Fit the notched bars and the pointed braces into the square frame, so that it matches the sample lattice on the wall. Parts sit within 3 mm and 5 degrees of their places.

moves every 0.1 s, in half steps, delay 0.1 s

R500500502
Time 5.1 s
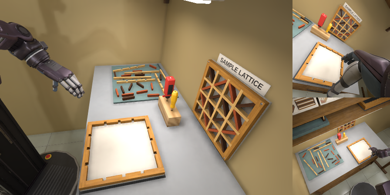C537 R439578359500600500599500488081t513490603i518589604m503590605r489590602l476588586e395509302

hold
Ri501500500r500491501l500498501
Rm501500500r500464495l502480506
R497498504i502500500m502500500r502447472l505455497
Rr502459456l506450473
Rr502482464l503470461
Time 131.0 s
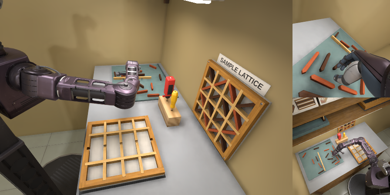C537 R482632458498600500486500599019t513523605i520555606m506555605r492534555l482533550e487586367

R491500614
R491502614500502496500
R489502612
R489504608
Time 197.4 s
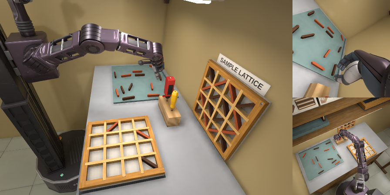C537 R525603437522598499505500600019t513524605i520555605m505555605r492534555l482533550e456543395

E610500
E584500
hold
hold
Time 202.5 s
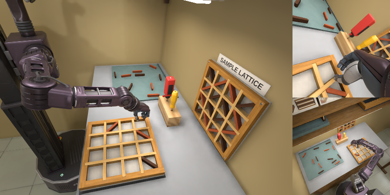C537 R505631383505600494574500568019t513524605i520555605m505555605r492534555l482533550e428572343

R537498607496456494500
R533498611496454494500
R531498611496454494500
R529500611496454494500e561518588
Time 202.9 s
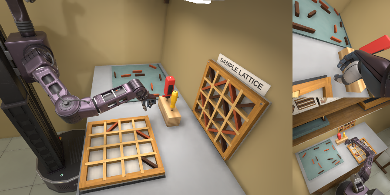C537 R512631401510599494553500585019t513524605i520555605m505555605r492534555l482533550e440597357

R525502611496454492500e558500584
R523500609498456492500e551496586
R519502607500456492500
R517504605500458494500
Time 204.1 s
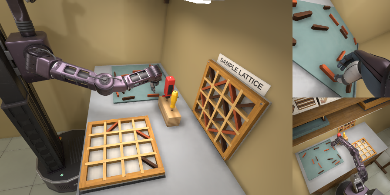C537 R523635450521598503485500599019t513524605i520555605m505555605r492534555l482533550e460595398

R498510500
R498524500
R498534500
R498534500
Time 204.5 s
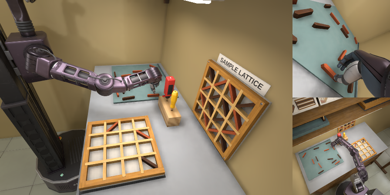C537 R523639450521598503486500599019t513524605i520555605m505555605r492534555l482533550e460596398

R498530500
R498526500
R498518500
R498512500
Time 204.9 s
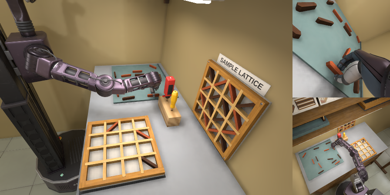C537 R523645450521598503486500599019t513524605i520555605m505555605r492534555l482533550e459598400

hold
R496500502
hold
hold
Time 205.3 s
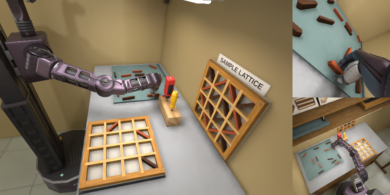C537 R523646450521598503486500599019t513524605i520555605m505555605r492534555l482533550e459599400

hold
Rt500506500i500496500m500495500
hold
Rt500506500i500496500m500495500
Rt500505500i500496500m500495500
Rt500500499i500496500m500500499
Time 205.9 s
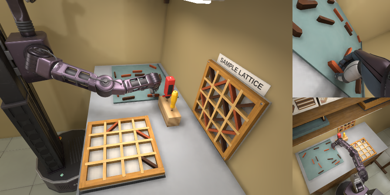C537 R523646450521598503486500599010t513528605i520552605m505551606r492534555l482533550e459599400

Rt500504499i500499500m500498499
Rt501510497i500498499m500496498r500500498l500500499
Rl500500498
Ri499497499r500500497
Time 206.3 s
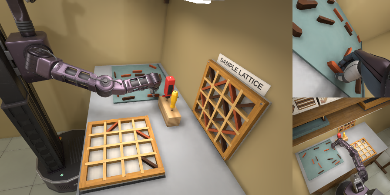C537 R523646450521598503486500599009t513529605i520550605m505550605r492534555l482533550e459599400

Rm500495498l501500498
Rr500500498l501500498
Rr500500498
R498492500r500500498l500500498
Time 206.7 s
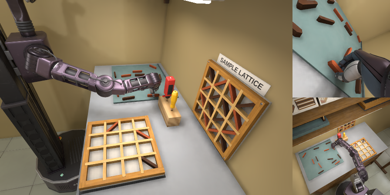C537 R523646450521598503486500599008t513530605i520551605m505550605r492534552l483533547e459599400

R498478500
R498458500r500501498
R496438498
R490422486500504498500
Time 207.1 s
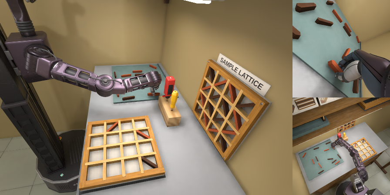C537 R523642450522598503486500599008t513530605i519551605m505550605r492534550l482533545e460598399

R485408466502508498500r499501499l500501499e494466432
R476416439506514496500e483478405
R466436417508520494500e465486383
R461460399510526490500
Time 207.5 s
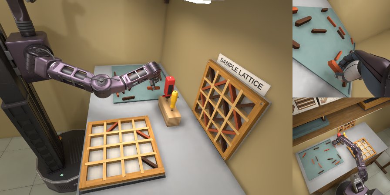C537 R521626444524597503491499600008t513530605i519551605m505550605r491535549l482534544e459592387

R457480391510530488500
R455494391512530486500
R453498391512530486500
R455500391514530486500
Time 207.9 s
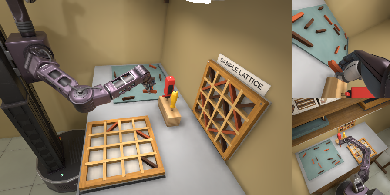C537 R514621423532595505510492599008t513530605i519551605m505550605r491535548l482534544e446590361

R455498389514528488500
R457500391512524490500
R457498391510522492500
R459500389510522496500
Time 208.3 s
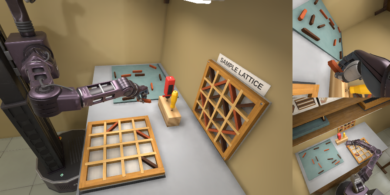C537 R505621401541591506527481594008t513530605i519551605m505550605r491535548l482534544e427574342

R461500389510520498500
R463500391510516502500
R461498391510512506500
R461498391508508508500
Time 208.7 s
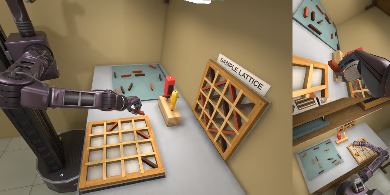C537 R498621379544590507539474588008t513530605i519551605m505550605r491535548l482534544e413562336

R461500393506506510500e458506487
R461502391506506514500e466506491
R461506391506506516500e480510493
R463510393504506516500
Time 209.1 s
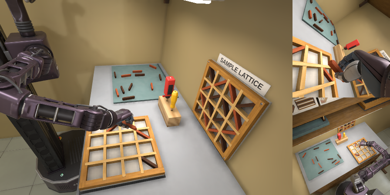C537 R490621357538592509545472585008t513530605i519551605m505550605r491535548l482534544e403563333

R463516393502504516500
R465526399502506514500
R467540405502506510500
R474550425502506508500
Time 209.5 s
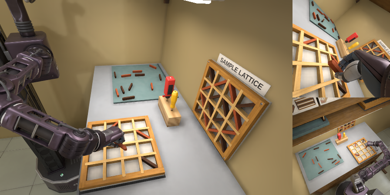C537 R482624335529595511551475582008t513530605i519551605m505550605r491535548l482534544e402565333

R483558449500506504500
R493552476
R498538494t499508498m500496499
R498522502
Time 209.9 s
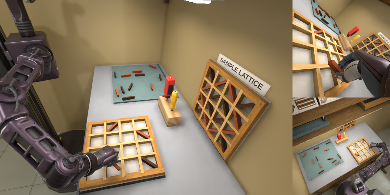C537 R478635324527596511555475580008t513530605i519551605m505550605r491535548l482534544e407571333

hold
hold
hold
hold
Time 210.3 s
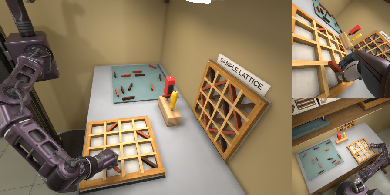C537 R478638323527596511555476580008t513530605i519551605m506550606r491535548l482534544e408572334

hold
R502500504
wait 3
R500500504
R500504504502500498500
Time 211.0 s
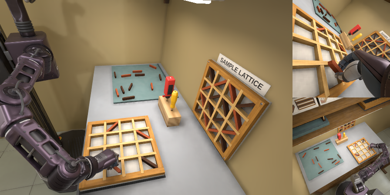C537 R478638324527596510555476580008t513530605i519551605m506550606r491535548l482534544e408572334

R500508504502498496500
R500510504504498494500
R500510504
R500508502502498498500
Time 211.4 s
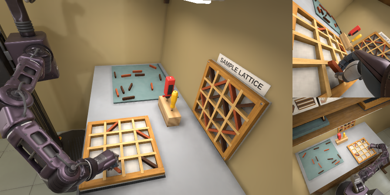C537 R478640324529595513553473580008t513530605i519551605m506550606r491535548l482534544e409573334

R500506502t501508498m499495498
R502504502500500498500
R504502502498500496500
R502502502494500492500
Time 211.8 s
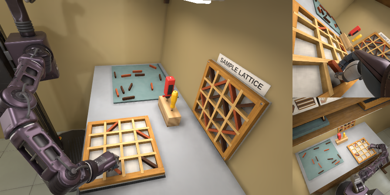C537 R479641324530594513552472580008t513530605i519551605m505550606r491535548l482534544e410575334

R500504504492500490500
R496504504490500494500
R498502502490500502500
R500500504484500510500
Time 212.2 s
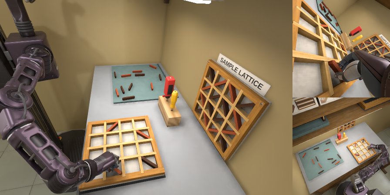C537 R479642323535593509551473582008t513530605i519551605m505550606r491535548l482534544e408574334

R502500508480500513500
R502500510475500517500
R504502508476500515500
R502504506484500510500
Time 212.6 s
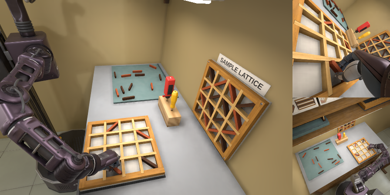C537 R479643324526597495553490584008t513530605i519551605m505550606r491535548l482534544e408570334

R502508506
R500510504
R500512504
R500510504
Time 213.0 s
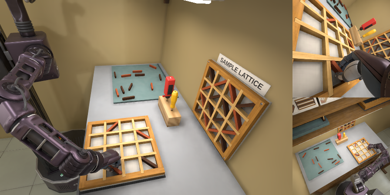C537 R479645324523597491553495585008t513530605i519551605m505550606r491535548l482534544e408569334

hold
hold
hold
Rt500506498i500498499m500497499
R500500502t500501500i500499500m500499500
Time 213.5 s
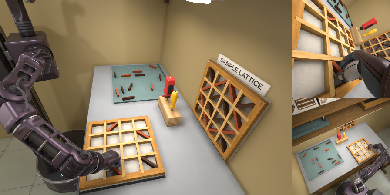C537 R479646324523597491553495585008t513530605i519551605m505550606r491535548l482534544e409569334

Rt500498500i500502500m500502500
Rt500496500i500504500m500504500
Rt500496500i500505500m500505500
Rt500495500i500502500m500503500r500500501l500500501
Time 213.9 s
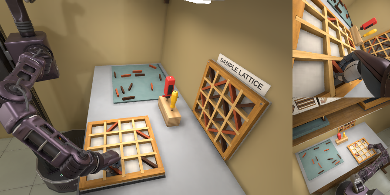C537 R479646324523597491553495585013t513527605i520553605m505552606r491535548l482534544e409570334

Rt500497500i500499500m500500499
Rr500500502l500500501
Rl500500501
Rr500499501
hold
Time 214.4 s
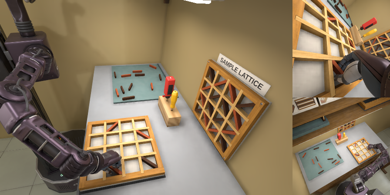C537 R479646324523597491553495585018t513523605i520553605m505554605r491535551l481534546e409570334

R498496502l501499500
R498492502
R500482504t500501499r500500501l500500501
R500468508r500500502l500500501
R499454518498502502500r500499502l500500501
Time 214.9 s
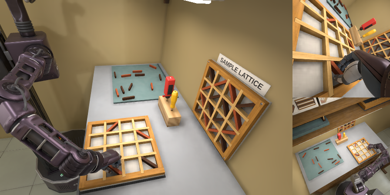C537 R479644324523597491553495585017t513524605i520553605m505554605r491534551l482533546e408569334

R497446538500506502500t500501500r500499503l500500501e470468495
R496452572502510504500r500500502l500500501
R493462602504514504500r500500502l501500501
R492476618502516506500l501500501
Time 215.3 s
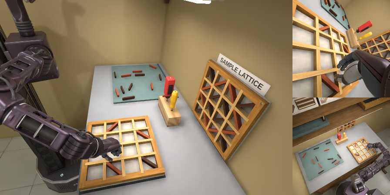C537 R478634334521597490557496582016t513525605i520553605m505554605r491534554l481533548e403562333

R494484620502516506500r500500501l500500501
R494492620504514506500l500500501
R494494618504514504500l500500501
R492496618504516504500
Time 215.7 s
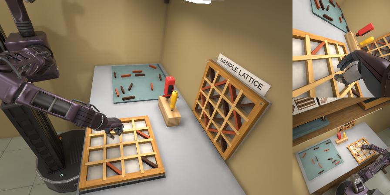C537 R477632357516598489566498575016t513525605i520553605m505554605r491534555l482533549e403550337

R492498622504516504500
R492500622506516504500
R494500620506516504500
R493500618506516506500
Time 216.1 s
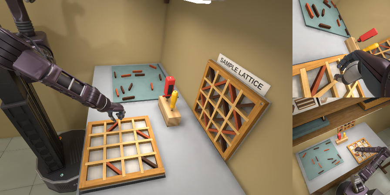C537 R475631380512599490574498568016t513525605i520553605m505554605r491534555l482533549e416538347

R492500620504516506500e581466586
R492500620504516504500e577474592
R493500618506516504500e571482594
R492500620506516502500e563496586
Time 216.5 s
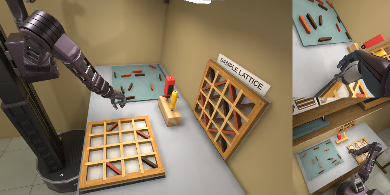C537 R474631401507599491580499560016t513525605i520553605m505554605r491534555l482533549e432530364

R492498618506516502500e556508572
R492498618506514504500e550520562
R492498618506514504500e548528557
R492502620506516504500e548538557
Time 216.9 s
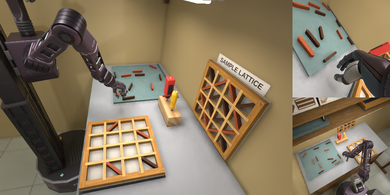C537 R472632427503600494587500550016t513525605i520553605m505554605r491534555l482533549e444530381

R492502618506516502500e546544559
R493504614506514502500e544550559
R493506606506512502500e540554555
R491510590506512502500e535556547
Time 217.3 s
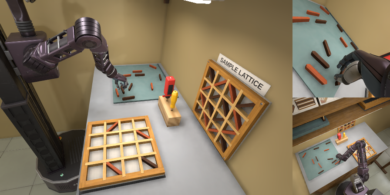C537 R471632450501600497592501540016t513525605i520553605m505554605r491534555l482533549e453538394

R494512570506510502500e527554535
R495514544e517538525
R497512524502502500500e510522516
R498508510
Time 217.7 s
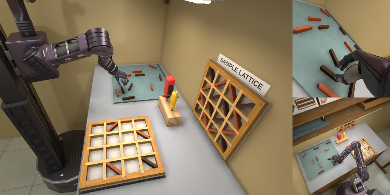C537 R470635462499600499594501535016t513525605i520553605m505554605r491534555l482533549e458547402

hold
hold
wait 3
R496498500
hold
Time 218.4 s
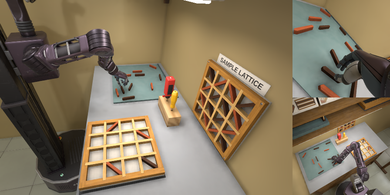C537 R470636463499600500594501535016t513525605i520553605m505554605r491534555l482533549e459549403

hold
hold
R496494508500498500500t500498500i500502500m500501500
R493486520500494500500e500500502
R489476532500488498500t500499500e502506500
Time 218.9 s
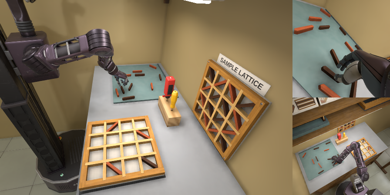C537 R470636463499600500594501535017t513525605i520554605m505554605r491534555l482533549e459548403

R489474538500486498500e502506504
R491478532500488500500e502506504
R493484524500492500500e502504502
R496490512e502504498
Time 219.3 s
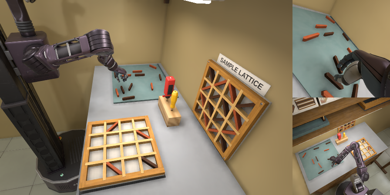C537 R468631469500600500591500542019t513524605i520555605m505555605r491534555l482533549e459549404

hold
hold
hold
B500501496
B501504482
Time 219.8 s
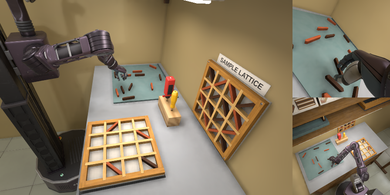C537 R468630471500600500590500544019t513524605i520555605m505555605r491534555l482533549e459550404

B502509464
R496500502 B503513448
B504515438
B504515435
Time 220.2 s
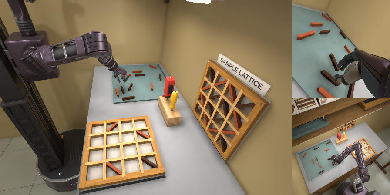C537 R470630463500600500593500536019t513524605i520555605m505555605r491534555l482533549e455550398

B504514440
B503512451
B502508468
hold
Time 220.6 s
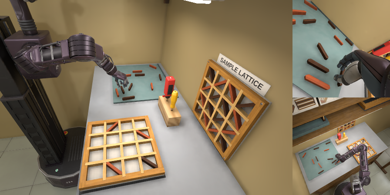C537 R471630449500600500598500519019t513524605i520555605m505555605r491534555l482533549e447550387

hold
hold
hold
hold
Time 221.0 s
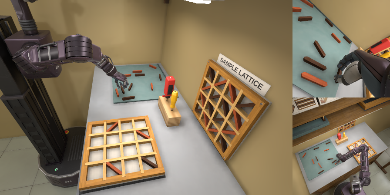C537 R472630447500600500599500517019t513524605i520555605m505555605r491534555l482533549e445550385

R497488495
R496478483
R494470460500502500500
R492472438500504500500
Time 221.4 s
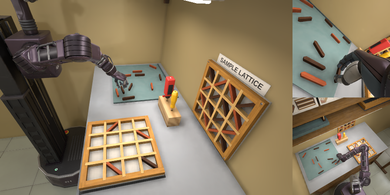C537 R471628446500600500598500517019t513524605i520555605m505555605r491534555l482533549e444548384

R490476412500506500500
R487482394500508500500
R485486384500508500500
R485492384498508500500
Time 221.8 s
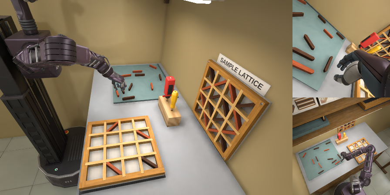C537 R470624429500600500599500514019t513524605i520555605m505555605r491534555l482533549e435547367

R485496384498508500500
R486498382498508500500e393570397
R484498382498508500500
R486498380498508500500
